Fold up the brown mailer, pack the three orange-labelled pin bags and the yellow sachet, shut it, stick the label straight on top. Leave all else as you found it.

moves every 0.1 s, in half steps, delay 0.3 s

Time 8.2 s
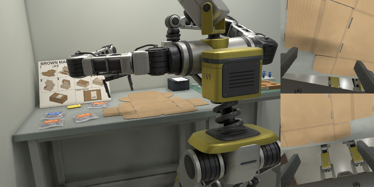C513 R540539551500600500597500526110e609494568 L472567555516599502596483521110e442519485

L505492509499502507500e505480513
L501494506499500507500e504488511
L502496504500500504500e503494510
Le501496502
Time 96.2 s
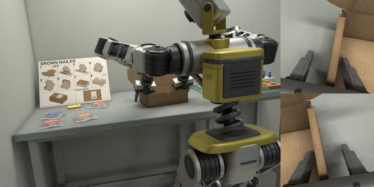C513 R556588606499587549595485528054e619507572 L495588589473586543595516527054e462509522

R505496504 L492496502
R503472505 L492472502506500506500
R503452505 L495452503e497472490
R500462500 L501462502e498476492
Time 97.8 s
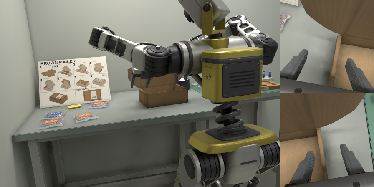C513 R556563606497589546591483537050e626492568 L491564584477587544595512528075e454498507

R531470499472454490500 L387508489492498493500e476520440
R530472501476454493500 L381510495492498498508e485522460
R528472505482452496500 L378510499492498498500e490520474
R525472509487452501503 L378510499492498498500e494514485
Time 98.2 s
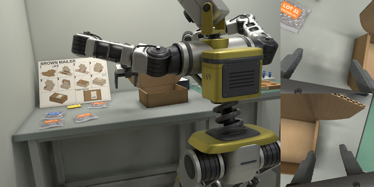C513 R563555604494597523572489569047e634493567 L470564575487590541596501529092e444504488

R523472512492452507500 L380508498492498498500e497510495
R521474518495452512500 L380510498492498498500e500506509
R519474522501452518500 L381510500493498499500
R515476526505452522506 L381510500491498500500
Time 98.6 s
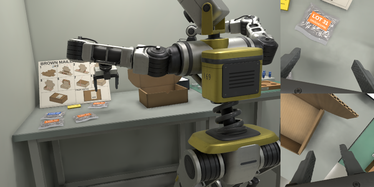C513 R569548606489599507543498590050e639495567 L443565575489593535595500530100e442507484

R513478527507454526500 L387510498493498499500
R513476527507454526500 L394514499493498499500
R513476527510454526500 L423536501493498499500
R513476527510454526500e510518501 L458564503
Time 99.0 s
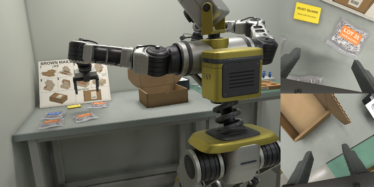C513 R572543611473596502508501600056e645500567 L417567574490595529595500532100e444509490

R508484518506466519500e503510501 L482558501498500501500
R502492508503486510500 L494526501498500501500
R500498500
hold
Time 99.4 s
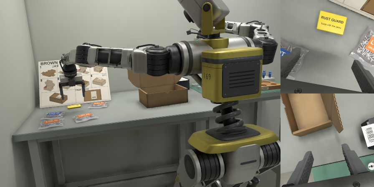C513 R575537617455589495475492596056e647504567 L403577574491596525595500533100e446516500

hold
L499500498
hold
R502498499
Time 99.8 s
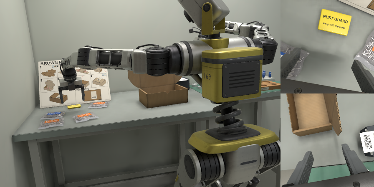C513 R575537617453588495472491596056e648504567 L402579574491596525595501533100e447516501

hold
hold
hold
hold
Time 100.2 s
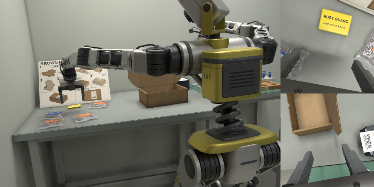C513 R575537617453588495472491596056e648504567 L402578574491596525595501533100e447516500

B501500500
B503500500
B505500500
B507500500
B509500500
B509500500
B509500500
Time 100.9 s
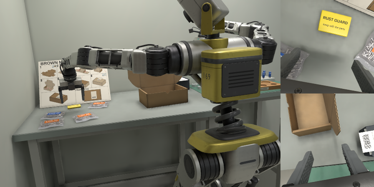C513 R575537618453588495472491596056e647504569 L402578575491596525595501533100e446516502

B510500500
B510500500
B508500500
B507500500
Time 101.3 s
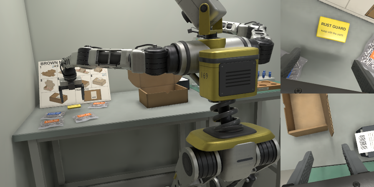C513 R574537622453588495472491596056e646504573 L401578579491596525595501533100e445516506

B506500500
B504500500
hold
hold
